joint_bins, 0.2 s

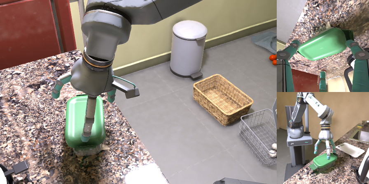R joints -19 40 75 -25 58 -41, 685 176 97, 30 -4 -95, 62 76 17, 135, tips 0 -76 147, 66 38 147, -65 37 148. Torso joints 505. Camera 471 652 598, 14 -73 -67, -98 -18 0

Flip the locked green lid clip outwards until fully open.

124 130 130 127 124 135 255 128 127 128 129 129 127 126 129 128 128
